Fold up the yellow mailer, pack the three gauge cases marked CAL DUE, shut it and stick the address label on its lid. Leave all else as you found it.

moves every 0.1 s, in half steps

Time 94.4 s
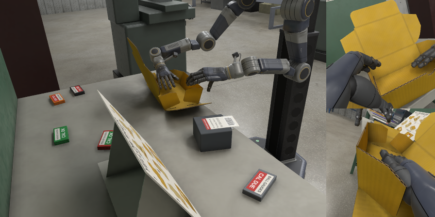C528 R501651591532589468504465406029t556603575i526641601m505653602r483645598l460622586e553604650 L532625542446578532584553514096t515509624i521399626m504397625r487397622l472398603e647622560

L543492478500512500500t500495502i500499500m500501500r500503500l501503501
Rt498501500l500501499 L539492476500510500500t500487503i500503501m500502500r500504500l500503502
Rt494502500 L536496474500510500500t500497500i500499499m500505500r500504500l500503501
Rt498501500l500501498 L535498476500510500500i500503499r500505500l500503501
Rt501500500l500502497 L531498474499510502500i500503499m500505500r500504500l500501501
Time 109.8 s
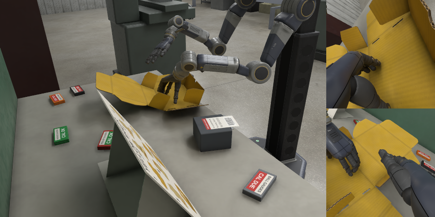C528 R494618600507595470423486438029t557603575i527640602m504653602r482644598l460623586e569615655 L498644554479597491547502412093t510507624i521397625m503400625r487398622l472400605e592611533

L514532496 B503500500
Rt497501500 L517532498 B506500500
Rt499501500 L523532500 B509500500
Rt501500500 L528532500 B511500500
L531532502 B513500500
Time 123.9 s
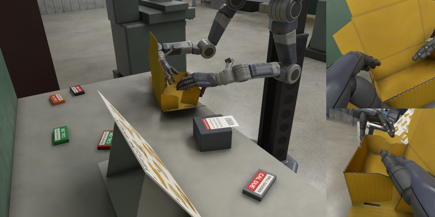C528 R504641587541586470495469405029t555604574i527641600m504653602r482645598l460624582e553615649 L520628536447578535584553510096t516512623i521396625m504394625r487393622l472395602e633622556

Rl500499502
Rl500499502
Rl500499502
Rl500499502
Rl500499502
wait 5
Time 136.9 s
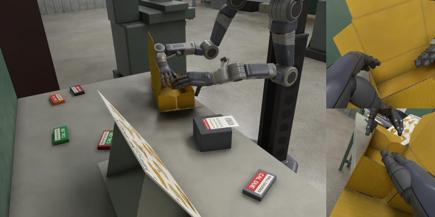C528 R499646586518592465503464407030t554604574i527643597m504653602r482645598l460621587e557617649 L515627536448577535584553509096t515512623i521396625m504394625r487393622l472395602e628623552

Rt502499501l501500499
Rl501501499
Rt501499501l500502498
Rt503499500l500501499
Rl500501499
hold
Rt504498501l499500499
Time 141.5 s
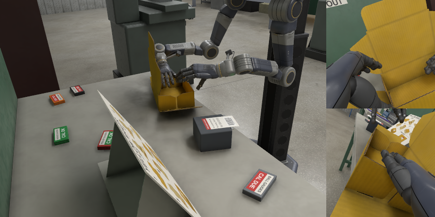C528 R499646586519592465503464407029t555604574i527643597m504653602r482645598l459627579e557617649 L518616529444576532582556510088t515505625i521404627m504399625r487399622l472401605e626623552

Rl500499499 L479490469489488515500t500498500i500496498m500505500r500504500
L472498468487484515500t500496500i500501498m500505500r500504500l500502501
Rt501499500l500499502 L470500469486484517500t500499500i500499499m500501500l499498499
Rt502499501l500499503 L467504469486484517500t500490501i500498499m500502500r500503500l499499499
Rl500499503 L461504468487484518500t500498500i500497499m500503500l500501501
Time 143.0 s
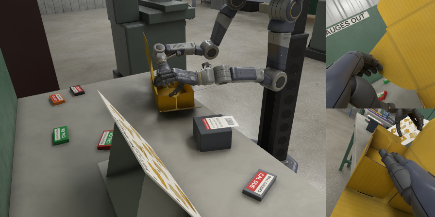C528 R499646586518592465503464407031t559603574i527643597m504653602r482645598l460622586e557617649 L492614512424565506565575513072t515497624i522411626m504409625r487408622l473407608e613624543

Rt501499501 Li500499500
Rt499500501l500499501
Rl501497503 Li500498500
Rt499500500l500500499
Rt498500500l500500499 L503502502
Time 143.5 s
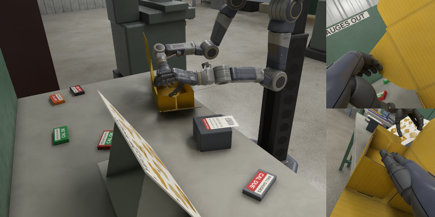C528 R499646586518592465503464407030t556604574i527643597m504653602r482645598l461621587e557617649 L492614513424565506565575513072t515497624i521410626m504409625r487408622l473407608e613624543

Rl500502498 L519502504i499498499
Rt500500501 L531502499500502496500i499498499
Rt503499501l500501499 L537500492502504492500i500498500
L539496476506508485500t500501500m500499500
Rl499500500 L542494460510512475500
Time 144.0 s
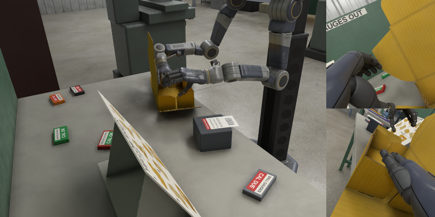C528 R499646586518592465503464407030t556604574i527643597m504653602r482645598l461623585e557617649 L502614510430571512572569512074t515497624i521408625m504409625r487408622l473407608e616624545

Rt502499500l499500500 L543492449510514471500t500502500r500499500l500499500
L541494450511514469500
Rt501499501 L535496456512514468500m500499500r500498500l500499500
Rt501499501 L528498460512514468500t500501500
L521500464509514468500t500501500i500499500m500498500
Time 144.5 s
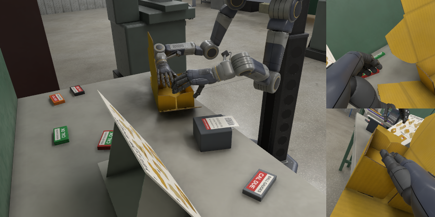C528 R499646586518592465503464407030t556604574i527643597m504653602r482645598l460623585e557617649 L513613498455585527589544508076t515499624i521408625m504407625r487406622l472406607e603622534

L515502467509514468500m500499500l500499500e456476435
L511504469510514467500t500501500i500499500m500499500r500499500
L507504472508514466500i500499500l500499500
L503504474508514466500t500501500i500499500m500499500
L502506476508512466500
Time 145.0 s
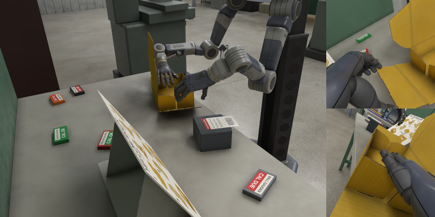C528 R499646586518592465503464407030t555604574i527643597m504653602r482645598l460623585e557617649 L517614490488591540599514498079t515500624i521406625m504406625r487405622l472405607e592614517

L502506476508512466500t500501500i500499500m500499500r500499500l500499499
L502506476507512467500
L502506476507512467500t500501500i500499500m500499500r500499500l500499499
L502506476507512467500i500499500l500501501
L501506478508512470500t500501500m500499500r500499500
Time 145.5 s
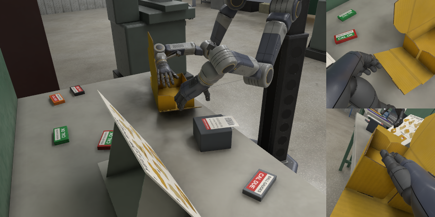C528 R499646586518592465503464407030t555604574i527643597m504653602r482645598l460623585e557617649 L520616483521586547598483487082t515502624i521405625m504405625r487404622l472404607e583602504

L501506482507510476500
L499504490503506483500l500499499
Rl501500501 L499502497l500498499
hold
hold
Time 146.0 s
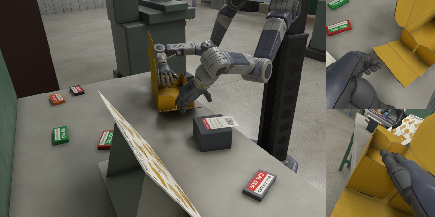C528 R499646586518592465503464407030t555604574i527643597m504653602r482645598l461623585e557617649 L521616481531582548595474482083t514502624i521405625m504405625r487404622l473406607e579596499

Rl499500500
Rl499500500
L496500502
L495500504
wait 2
Rl500499500
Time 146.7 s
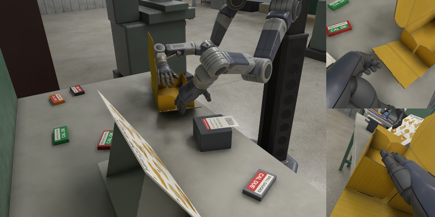C528 R499646586518592465503464407030t555604574i527643597m504653602r482645598l460623585e557617649 L520616482531582548595474482083t514502624i521405625m504405625r487404622l473405607e579596500

L499504502
Rl500500499 L495518501500502500500
Rl500500499 L491536504
Rl500499500 L489546507500502500500
L490548510500502500500
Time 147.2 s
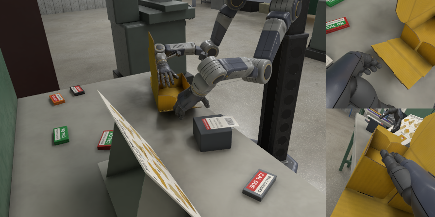C528 R499646586519592465503464407030t555604574i527643597m504653602r482645598l460622585e557617649 L519624482532582548595475481083t515502624i521405625m504405625r487404622l473405607e580597501

L491542516
L493534519500502500500
L494518522499506506500
Rl500501500 L496506523498512511500t501498500r500502500l500499500
Rl500500501 L496496519497518517500t501494501i500503500m500502500
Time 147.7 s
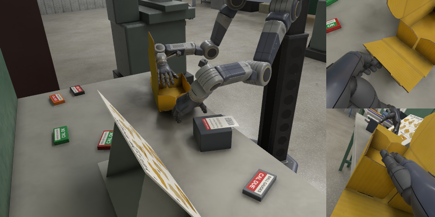C528 R499646586519592465503464407030t555604574i527643597m504653602r482645598l460623584e557617649 L517630487530584545595480474081t515501624i521405625m504405625r487405622l473405607e581601504

L496492514497524521500t501489501i500506501m500503500r500503500l500501500
L496490511498526524500t500483501i500509501m500505500l500501500
Rl500499501 L494486510495528525500t500488500m500504500r500502500l500501501
Rl500499501 L495486513495528525500t499507499i500498499m500501500
L495488513496526523500t500511499i500496499m500501500r500502500l500501501
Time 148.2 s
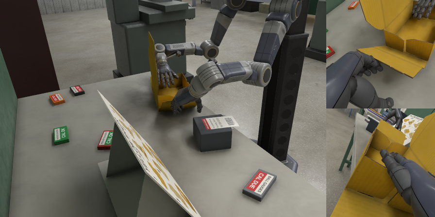C528 R499646586519592465503464407030t555604574i527643597m504653602r482645598l461621586e557617649 L516627490520592535587499452066t515491625i521411626m504409625r487408622l473406607e581602505

L494488515498526524500i500496499
Rl499500501 L493488517498526527500t500502499r500502500l500502501
L494490518501524526500
L494490518501524526500t500499500i500501500r500502500
Rl500501499 L492488521501526526500i501502500m500501500l500501500
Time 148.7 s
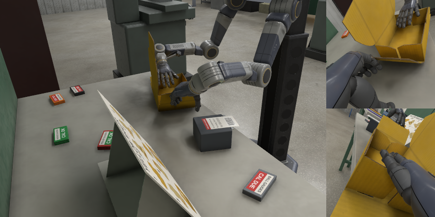C528 R499646586519592465503464407030t555604574i527643597m504653602r482645598l460622586e557617649 L514624494504595531571519432071t515496624i521410625m504410625r487410622l472408608e581603506

L490486525501526526500t500498500i500501500m499500500
L489488526502526524500i500502500m500502500l500501500
Rl500501499 L489488526502526524500t500498500i500503500m500503500r500502500l500501501
Rl500501499 L489488531503526523500t500495500i500504500m500502500
L489488535504526521500t500498500i500501500
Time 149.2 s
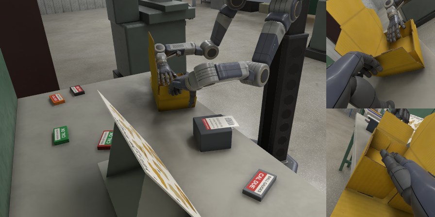C528 R499646586518592465503464407030t555604574i527643597m504653602r482645598l460624584e557617649 L511620501490594533546534418063t515492624i521414625m504413625r487412622l473410609e580603507

Rl500499501 L490492529503522515500t500500501m500501500
Rt502499500 L494494518501512510500t500502500
L497498510500506504500t500501500
L498500503500502500500
Rl499500499 Lm501499500
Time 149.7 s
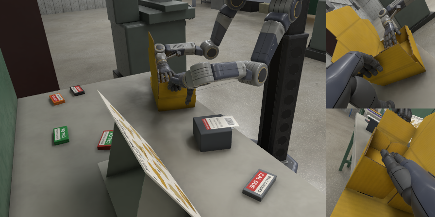C528 R499646586518592465503464407029t555604574i527643597m504653602r482645598l460623585e557617649 L510619504487593535536538415064t515493624i521413625m504414625r487413622l473410609e578602508

Rt502499501
L497500505
Rl500500501 L497498521502502501500
Rt502499501l501500501 L496496539502506504500t500499500i500501500r500501500l500501500e507510508
L493494552502508504500m500499500e509512508
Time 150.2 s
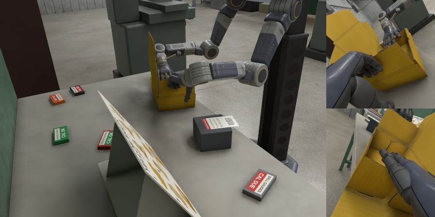C528 R499646586519592465503464407030t557604574i527643597m504653602r482645598l460624584e557617649 L510619509487592537534539415064t515493624i521413625m504414625r487413622l473411609e579603509

Rt502498501 L494494559505510503500m499500500r500502500l500502500e510512506
Rl500499500 L493504563510514503500t500494500i500503500m500502500e503510511
L493514560511516504500t500499500i500501500m501500500r500503500l500502500
Rt497501501 L491528555507516504500t500494500i500502500m500502500
Rl500499501 L493540552501516503500t500498500i501500500m500504500r500503500l500503500
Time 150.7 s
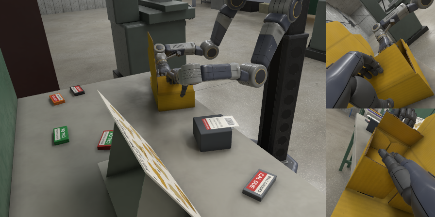C528 R499646586519592465503464407031t558603574i527643597m504653602r482645598l460623585e557617649 L508621526488589545520546414056t515488624i520419625m504416625r488416622l473414609e579606513

Rt499500501 L493544540494510506500t500495500i501504500m500501500r500503500l500503500
Rt499500500 L493544528487504511500t500488499i501508500m500503500r500505500l500505500
Rt499500500 L494538518482502515500t501477496i500513499m500506499
Rt499500500l499500501 L495532509480500518500t502476495i500514498m500508499r500505500l500505500
Rt499500500 L495530504479496520500t501485496m500507499r500507500l500506500
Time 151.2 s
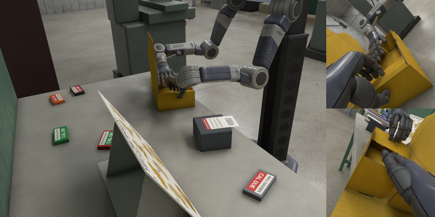C528 R499646586519592465503464407029t553605574i527643597m504653602r482645598l460622586e557616649 L506630530478592533512536408030t516471622i521427625m504424624r488423622l473421609e582610517

Rt502499501l499500500 L494528503478496522500t499509502i500498501m500502501r500504500l500503500
Rt502499501l500500499 L493530505480496523500t499506503i499501501m500499501r500505500l500505500
Rt503499501l500501499 L492528502479494525500t500502501i499501500
Rt501499501 L493522496482494524500
Rt501499501 L495516493482494524500
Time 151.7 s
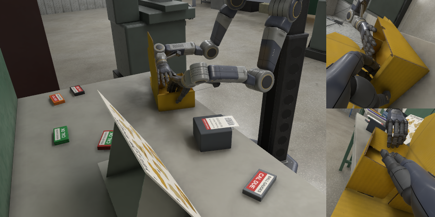C528 R499646586519592465503464407029t555604574i527643597m504653602r482645598l460624584e557617649 L505635530457589516510522403034t516474623i521426625m504424625r488429622l473427609e591616522

L495516493483494525500t500496500i500505500m500502500r500502500l500502500
Rl500501499 L495518493484492523500t500496500i500506500
Rt502499501 L496518491486492524500t500495499m500503499
L496516491486494524500t500494499i500507499m500503499r500502500l500502500
R508530502l500499501 L494514490487494522500t500493499i500507499m500503500r500503500l500502500
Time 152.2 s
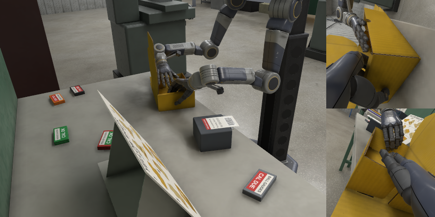C528 R499646586519592465503464407030t557604574i527643597m504653602r482645598l460625583e557616649 L503638529437578502511512401023t516467622i521430625m504428624r488432622l472430609e600620529

R506526501t501499501 L494514490490494517500t500494499i500507499m500503500l500502500
R506510501 L497508494494496510500t500494499i500508499m500503500r500502500l500502500
R507490500e493496508 Lt500494498i500508498m500504499r500503500l500503500
R512468500l500499501 L498502499t501493498i500508498m500504499l500503500
R514450504500502493500t498501500 Lt501492497m500504499r500503500l500503500
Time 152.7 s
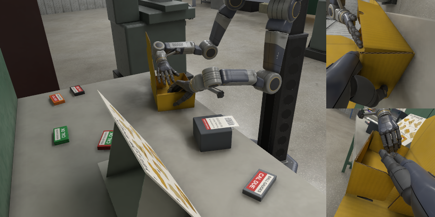C528 R501641586523591466502465406031t558603575i527643597m504653602r482645598l460623585e557616650 L502639527433574497513509401011t516461621i521438624m504433624r488436622l472434609e603622532

R518442508501512494500t498501499 Lt501492497i500506499
R518446513503522495500 Lt501490497i500506499m500503500l500502500
R514458515505528496500 Lt502489497i500506499r500502499
R508470514506532494500 Lt502489496i500506499m500503500r500503499l500502500
R505476515506536494500 Lt502487495i499508498m500503499r500505498
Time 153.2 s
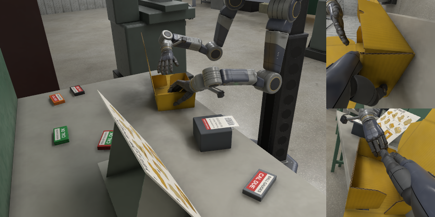C528 R503630589519592465477469408030t555604574i527643597m504653602r482645598l460623585e564619651 L502639527433574497513508401006t516459621i521440624m504437624r487437622l472436609e603622532

R504478516506536494500 Lt502485494i499509497m500504499
R507480516506536494500 Lt502487495m500503499r500504499l501502500
R505480515506534494500 Lt502490496i500506498m500501500r500503499
R505478515507534495500 Lt502494498i500504499m500500501r501502499
R505478515507536495500 Lt501496499i500502500m500499501
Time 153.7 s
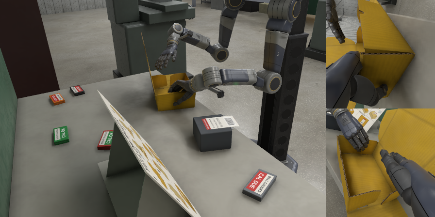C528 R504624594511593466446477419030t556604574i527643597m504653602r482645598l460623585e573622650 L502639527433574498513508401006t516460622i521440624m504438624r488438622l472436610e603622532

R506480513506536497500 Lt501498500i500501500
R506480513505534496500 Lt501500500i501500500m500499500r500501500l500501500
R505478515506534494500 Lt501502501i500499500r499500500
R504478514507534495500 Lt501503501m500498500
R505480512506532497500 Lm500499500r500501500
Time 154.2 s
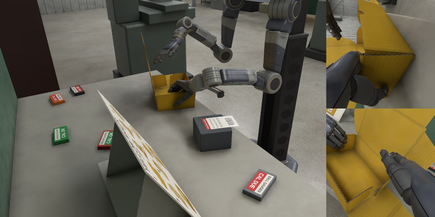C528 R505618598504595468421484441030t556604574i527643597m504653602r482645598l460623585e578623649 L502639528433574498513509401012t516464623i521438625m504436625r487437622l472437610e603622532

R506482510505526496500 Lt500500501l500502499
R505490507502514497500 Lt500497499i500502500m500501500
Lt500496499i500503500
Lt500498499i500502500
R500500500502500501500 Lt500495498i500503499m500501500
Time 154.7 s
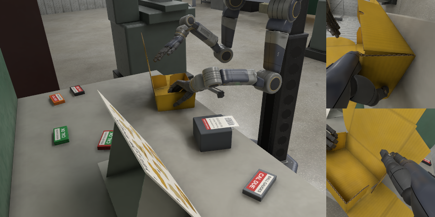C528 R505616599503595469415486448030t556604574i527643597m504653602r482645598l460623585e578623649 L502639527433574498513509401011t516464624i521438625m504437625r487438622l472438609e603622532

Lt502485494i500507498m500503499
R503498499 Lt503474489i500513496m500506498r500503499
Lt504472486i500514495m500507497r500505498l501501500
Lm500506498l501502500
R502500501 L502492501t503474487i499513495
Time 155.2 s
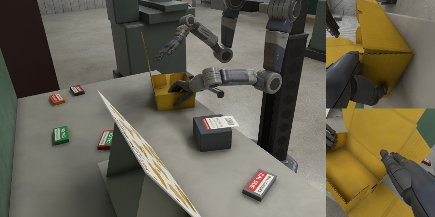C528 R505616599503595470416486448030t556604574i527643597m504653602r482645598l460623585e578623649 L502639527433574497513508401004t516459622i522441625m504440624r487439621l473438609e603622532

L503486499l500503500
L502486497
L502492497r501503499
hold
L502496501l500503499
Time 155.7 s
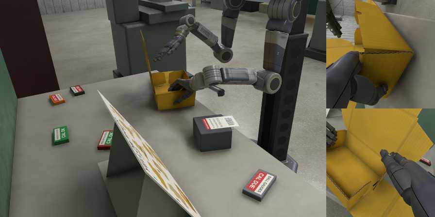C528 R505616599503595470416486448030t556604574i527643597m504653602r482645598l460623585e578623649 L503637527433574497513508401004t516460622i521441625m504440624r488439621l473439609e603622531

hold
hold
hold
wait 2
R505498503 L504498500
L507496500
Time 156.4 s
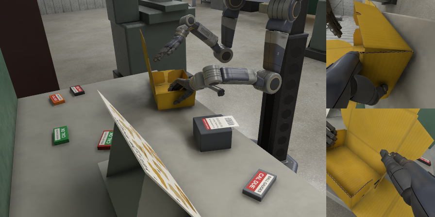C528 R505616599503595470416486448030t556604574i527643597m504653602r482645598l460623585e579623649 L503637527433574497513508401004t517459622i521441625m504440624r488440621l472440609e603622531

L504496500
L502498501
hold
Lt502475488l501502500
L502506501
L502516501
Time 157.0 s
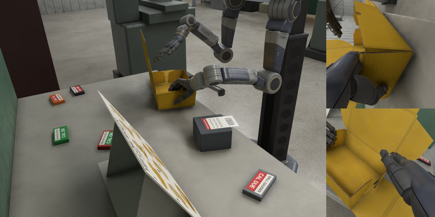C528 R505616599503595470416486448030t556604574i527643597m504653602r482645598l460623585e579623649 L503637527433574497513508401004t517459622i521441625m504440624r488440621l473440609e603622532

L502522501
L503524502
L504530500
L502538501t502476488i499513495r500502500
L502538501t503477489i499514494r500502499
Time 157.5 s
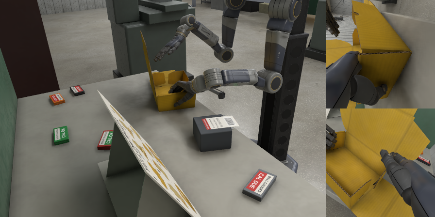C528 R506616599503595470416486448030t556604574i527643597m504653602r482645598l460623585e579623649 L503640527432573497514509401004t515459622i521441625m504440624r488440621l472440609e604622532

L502538501
R498500496 Lt504476488i500515494r500503499
hold
Lt505475487i500516494
hold
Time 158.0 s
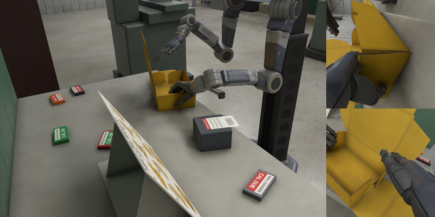C528 R506616599503595470416486448030t556604574i527643597m504653602r482645598l460623585e579623649 L503640526433574497514509401004t514459622i521441625m504440624r487440621l472440609e603622532

hold
L501532503t504481492i499512496m500504499l501502500
L501524503t503486495i499509497m500502499r500502500l501501500
L501518503t501494498i500504499m500501500r500501500l500501500
L501512503t500499500i501500500m501500500r500500499l500500499
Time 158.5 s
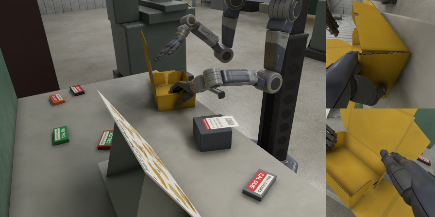C528 R506616599503595470416486448030t556604574i527643597m504653602r482645598l460623585e578623649 L503640527433574497514509401005t514460622i520441625m504440624r487440621l472440610e603622532

L501502503501502498500t500501500i501498500m500499500r500498500l500498500
L503490502501502494500t500499500i500500499r500499500l500499500
L506470501503500488500t500500499i500499500m500499500r500498500l500499500
L511452502504500477500i500499500m500498500l500499500
L512444503505500471500t501511500i500491501m500491501r500492500l500491500
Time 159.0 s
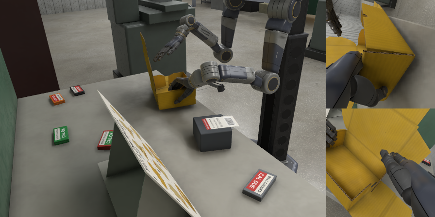C528 R505616599503595470416486448030t556604574i527643597m504653602r482645598l460623585e578623649 L504635527442582499514509401010t513463623i521439625m504438624r487437621l472437609e599620529

L511442502505500468500t502508501i500497501m500498501r500498500l499495500
L509448505505500468500t501515501i500491500m500492500r500491500l500489499
L506454510505500468500t501505501i500499500m500499500r500499500l501497500
L501464522503498471500t500509501i500491500m500492500r500491500l501492500
L496476535502496473500t500502500i500498500m500498500r500498500l500499500
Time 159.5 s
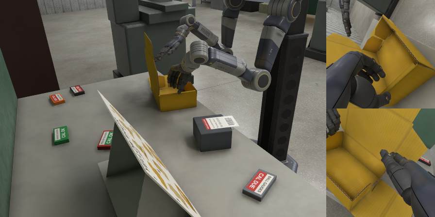C528 R505616599503595470416486448030t556604574i527643597m504653602r482645598l460623585e579623649 L507622530468595503517508402032t515477624i521430625m504430625r487429621l473426609e586613520

L493490549502496473500t500508500i500492500m500492500r500492500l500493500
L488496557501496475500t500501500i500499500m500499500r500499500l500499500
L487500559500496477500t500508500i500492500m500492500r500493500l500493500
L488502557499496478500t500501500i500499500m500499500r500499500l500499500
L490512550499496481500t500508500i500492500m500492500r500492500l500493500
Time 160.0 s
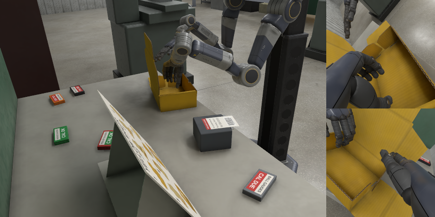C528 R505616599503595470416486448030t556604574i527643597m504653602r482645598l460623585e579623649 L504621543490599502522505403047t515484624i521422626m504422625r487422621l472420610e576608522

L494524538499496486500t500501500i500499500m500499500r500499500l500499500
L497538521501498491500t500508500i500492500m500492500r500492500l501495500
L499550509t500501500i500499500m500499500r500499500l500499500
L501560503500500500500t500508500i500492500m500492500r500492500l500495500
L502564501t500502500i500499500m500499500r500499500l500498500
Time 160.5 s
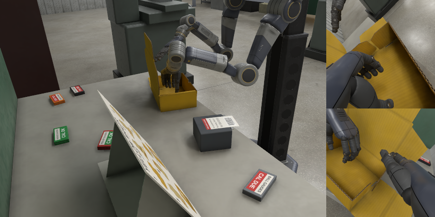C528 R506616599503595470416486448030t556604574i527643597m504653602r482645598l460623585e579623649 L503633550500600502525502403060t515490624i521415626m504415625r487415621l473414610e577609525

L503560499t500507500i500494500m500494500r500494500l500494498
L503554499
L502544501
L502534501l500500501
L505532499
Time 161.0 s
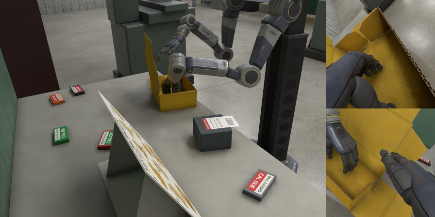C528 R506616599503595470416486448030t556604574i527643597m504653602r482645598l460623585e579623649 L503644550499600501525501403074t515498624i521410626m504410625r487409621l473408608e579611526

Ll499500500
Lt500498501l500499499
hold
hold
Rt506497502i499498503m500499501 Ll499496499
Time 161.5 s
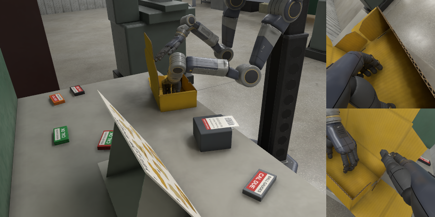C528 R506616599503595470416486448030t556604574i527643597m504653602r482645598l460623585e579623649 L503644550499600500525501403074t515498624i521410626m504410625r487409621l474411609e579611526

Rt521476515i498489512m500491508r501497503l500500501 Lt499498501m501499501
Rt519446534i496480519m500480516r502488511l503496505
Rt492420545i496471520m500470517r503479516l506492509 Lt499497500
Rt447410535i496474515m500464514r504469519l509486513 Li499499499
Rt447435517m500474508r503477512l509486512 Lt499497500
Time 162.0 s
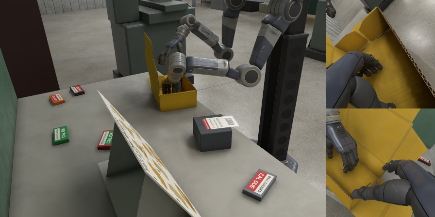C528 R506616599503595470416486448088t543511626i521611622m504615623r486617618l468612597e579623649 L503644550498600500525501403074t516498624i521409625m504409625r487409621l473408608e579611526

Rt464465501i499492504m500486503r502484507 Lm500499501
Rt487486497
Rt491494498l501499501 Lt498497501i500501501
Rr500499500
R494504499501504498500 Lt498496501
